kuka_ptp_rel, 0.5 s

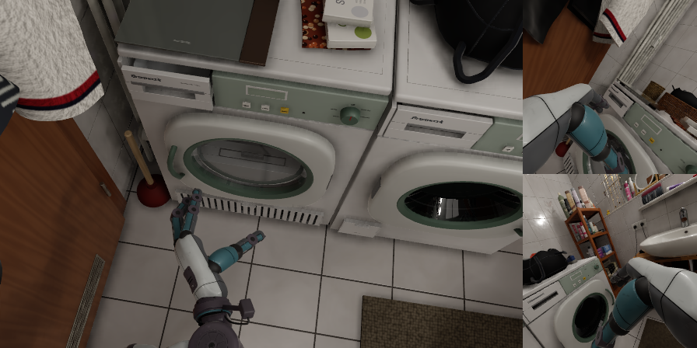R joints 17 13 -17 114 2 -32 67, 668 -45 819, 50 68 -54, 86 -46 22, 119, tips 21 -14 152, 30 130 154, 6 130 155. L joints -2 13 -6 120 113 78 -28, 478 429 800, 82 42 -38, 40 -91 -14, 119, tips 21 14 152, 30 -130 154, 6 -130 154. Torso joints 485. Camera 341 161 1626, 27 33 -90, 81 -58 3

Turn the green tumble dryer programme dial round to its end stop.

R: PTP_REL {A1 2.55, A2 -3.17, A3 2.79, A4 1.88, A5 3.50, A6 -0.49, A7 -7.18}
L: PTP_REL {A1 3.13, A2 -0.01, A3 0.33, A4 1.77, A5 -0.03, A6 -0.04, A7 0.22}
SET_torso({t1 -43.9})
